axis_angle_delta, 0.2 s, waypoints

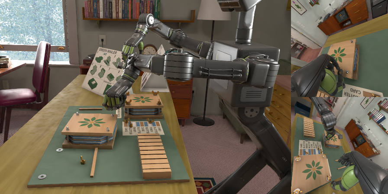R 464 -238 271, 0 0 -100, 69 72 0, 65, tips 15 7 124, 21 87 125, 4 87 125, -13 87 121, -27 90 109. L 562 43 109, -2 0 -100, -84 -54 2, 8, tips 18 -30 107, 18 -63 108, 6 -45 66, -10 -42 58, -22 -41 53. Base. Camera 547 1094 508, -10 -95 -31, -99 10 2

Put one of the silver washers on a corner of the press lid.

right position: 0.0 0.0 0.0; gripper: 6.6; thumb: 0.0 0.0 0.0; index: 0.0 0.0 0.0; middle: 0.0 0.0 0.0; ring: 0.0 0.0 0.0; little: 0.0 0.0 0.0
left position: 1.6 0.1 -0.6; rotation: -0.19 -0.96 -0.20 0.4; gripper: 0.0; thumb: 0.0 -0.4 -0.2; index: 0.0 0.5 -0.2; middle: 0.0 0.0 -0.2; ring: 0.0 0.0 0.0; little: 0.0 0.0 0.0
